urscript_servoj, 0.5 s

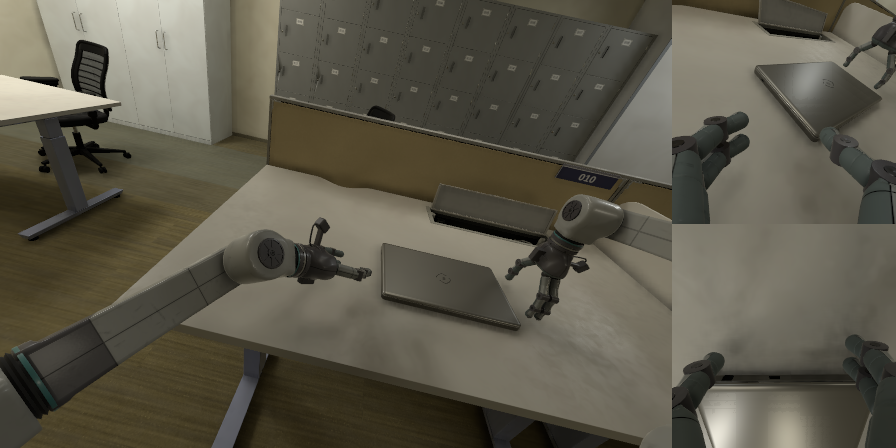R joints 58 121 -71 73 -56 75 -7, 299 -805 33, 3 4 -100, -74 67 0, 112, tips 0 -65 145, 12 64 147, -12 64 147. L joints 93 -13 -85 57 -66 31 -119, 544 -418 75, 0 -91 -41, -96 -11 26, 66, tips 0 43 146, 12 -40 147, -12 -40 147. Torso joints 123. Camera 240 -62 454, 62 -59 -52, -59 -79 18
servoj([1.0207, 2.1186, -1.2349, 1.2699, -0.9844, 1.3169, -0.1199]) # right
rq_move(28) # right
set_thumb([0.000, -0.065, 0.145]) # right
set_index([0.012, 0.064, 0.147]) # right
set_middle([-0.012, 0.064, 0.147]) # right
servoj([1.6153, -0.2183, -1.4811, 0.9887, -1.1500, 0.5400, -2.0785]) # left
rq_move(122) # left
set_thumb([0.000, 0.043, 0.146]) # left
set_index([0.012, -0.040, 0.147]) # left
set_middle([-0.012, -0.040, 0.147]) # left
set_torso([0.123])

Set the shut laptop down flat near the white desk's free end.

servoj([1.0014, 2.0606, -1.1610, 1.3211, -1.0477, 1.3060, -0.0710]) # right
set_thumb([0.000, -0.065, 0.146]) # right
servoj([1.5604, -0.2421, -1.4797, 0.9471, -1.1434, 0.5381, -2.1468]) # left
rq_move(121) # left
set_thumb([0.000, 0.042, 0.146]) # left
set_index([0.012, -0.041, 0.147]) # left
set_middle([-0.012, -0.041, 0.147]) # left
